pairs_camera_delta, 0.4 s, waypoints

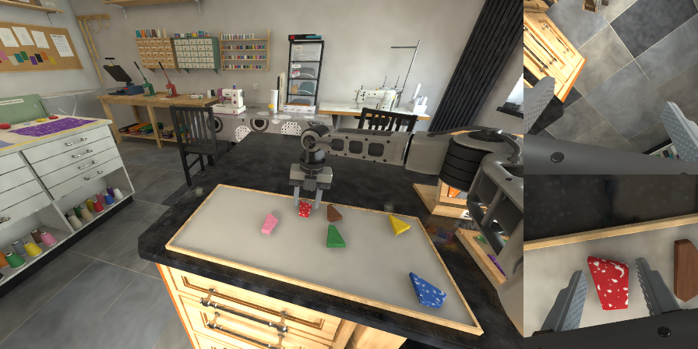R 138 87 602, 0 86 51, 98 11 -18, 51. L -312 -4 -37, 0 86 51, -92 20 -34, 110. Base. Head -23 31. Camera 410, 0 -86 -51

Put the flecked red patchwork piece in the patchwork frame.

R: position x=+0 y=-1 z=-1 grip=-19 | L: position x=+0 y=+1 z=+0 | base forward=+0 left=+0 turn_left=+0.0 | head pan=+0.4 tilt=-0.2
